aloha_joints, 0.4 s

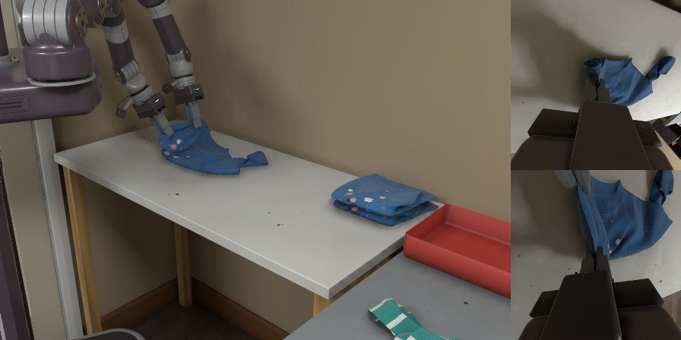R joints -65 84 -7 72 129 -37 -99, 367 231 78, 46 -12 -88, 38 -87 32, 8. L joints 22 50 46 60 40 29 -34, 474 283 75, 12 -29 -95, 38 -87 31, 7. Torso joints 849. Base. Camera -7 -1360 624, 36 85 -38, 92 -39 0
[0.385, 0.875, 0.806, 1.049, 0.692, 0.508, -0.601, 0.07, -1.142, 1.468, -0.121, 1.255, 2.259, -0.646, -1.729, 0.09, 0.849, 0.000, 0.000, 0.000]

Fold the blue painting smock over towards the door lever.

[0.444, 0.957, 0.814, 0.972, 0.727, 0.527, -0.692, 0.00, -1.177, 1.607, -0.151, 1.075, 2.328, -0.722, -1.800, 0.00, 0.849, 0.000, 0.000, 0.000]
